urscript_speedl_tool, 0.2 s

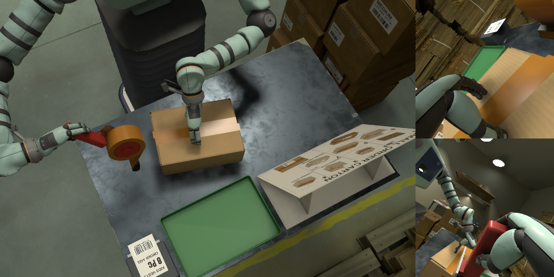R -312 1006 423, 52 73 44, 76 -64 16, 15, tips 4 25 103, 18 52 105, 4 54 105. L -21 1176 502, 1 100 -2, -19 2 98, 65, tips 13 0 104, 18 -77 105, 4 -78 105. Base. Camera 2092, 2 93 37, 100 -2 0

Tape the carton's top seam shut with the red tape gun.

speedl(in_tool([-0.068, 0.073, -0.015, 0.61, -0.19, 0.16]), a=5) # right
rq_move(253) # right
set_thumb([0.008, 0.002, 0.000]) # right
set_index([0.000, 0.000, 0.000]) # right
set_middle([0.000, 0.000, 0.000]) # right
speedl(in_tool([0.000, 0.000, 0.000, 0.00, 0.00, 0.00]), a=5) # left
rq_move(61) # left
set_thumb([0.000, 0.000, 0.000]) # left
set_index([0.000, 0.000, 0.000]) # left
set_middle([0.000, 0.000, 0.000]) # left
set_base([0.000, 0.000, 0.00])
